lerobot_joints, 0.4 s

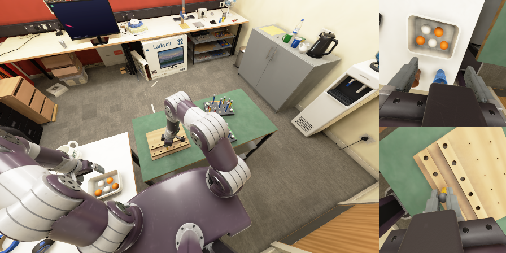R joints -15 48 39 81 90 15 -143, 442 -26 873, 12 30 -95, 93 -36 1, 17. L joints 33 32 24 105 0 19 -33, 359 384 991, 0 0 -100, 0 -100 0, 94. Torso joints 840. Base. Camera 6 -25 1704, 51 -21 -83, -38 -92 0
{"right_j1.pos": -14.9, "right_j2.pos": 48.2, "right_j3.pos": 39.3, "right_j4.pos": 80.9, "right_j5.pos": 89.9, "right_j6.pos": 15.2, "right_j7.pos": -142.5, "right_grip.pos": 18, "left_j1.pos": 33.0, "left_j2.pos": 32.1, "left_j3.pos": 23.7, "left_j4.pos": 105.0, "left_j5.pos": 0.0, "left_j6.pos": 19.2, "left_j7.pos": -33.0, "left_grip.pos": 100, "t1.pos": 840.4, "forward.pos": 0.0, "left.pos": 0.0, "turn_left.pos": 0.0}

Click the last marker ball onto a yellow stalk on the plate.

{"right_j1.pos": -15.0, "right_j2.pos": 46.5, "right_j3.pos": 38.1, "right_j4.pos": 83.5, "right_j5.pos": 88.3, "right_j6.pos": 15.0, "right_j7.pos": -140.8, "right_grip.pos": 0, "left_j1.pos": 33.0, "left_j2.pos": 31.9, "left_j3.pos": 23.7, "left_j4.pos": 105.1, "left_j5.pos": 0.0, "left_j6.pos": 19.3, "left_j7.pos": -33.1, "left_grip.pos": 100, "t1.pos": 839.8, "forward.pos": 0.1, "left.pos": 0.0, "turn_left.pos": 0.0}
